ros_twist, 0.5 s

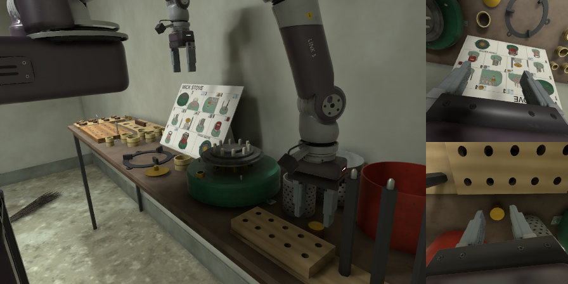R 400 -356 49, -1 0 -100, -18 98 0, 48. L 487 240 338, 0 -1 -100, 0 100 -1, 94. Base. Camera -36 -625 352, 57 77 -28, 80 -60 -6

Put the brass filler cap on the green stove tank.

right_twist: {linear: {x: 0.005, y: -0.001, z: -0.062}, angular: {x: 0.00, y: 0.00, z: 0.00}}
right_gripper: {position: 0.048}
left_twist: {linear: {x: 0.000, y: 0.000, z: 0.000}, angular: {x: 0.00, y: 0.00, z: 0.00}}
left_gripper: {position: 0.094}
cmd_vel: {linear: {x: 0.000, y: 0.000}, angular: {z: 0.000}}
